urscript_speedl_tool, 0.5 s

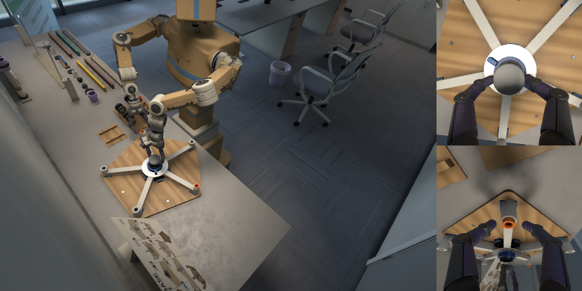R -338 996 916, 19 91 -37, 90 -1 44, 46, tips 0 -31 146, 0 31 147. L -227 961 696, -13 97 -19, -80 1 60, 51, tips 0 34 146, 0 -34 146. Base. Camera 1067, 7 76 64, 100 -9 0

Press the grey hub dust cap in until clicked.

speedl(in_tool([0.000, 0.000, 0.000, 0.00, 0.00, 0.00]), a=5) # right
rq_move(163) # right
set_thumb([0.000, 0.000, 0.000]) # right
set_index([0.000, 0.000, 0.000]) # right
speedl(in_tool([0.001, 0.002, 0.003, -0.01, 0.34, -0.01]), a=5) # left
rq_move(182) # left
set_thumb([0.000, 0.000, 0.000]) # left
set_index([0.000, 0.000, 0.000]) # left
set_base([0.000, 0.000, 0.000])
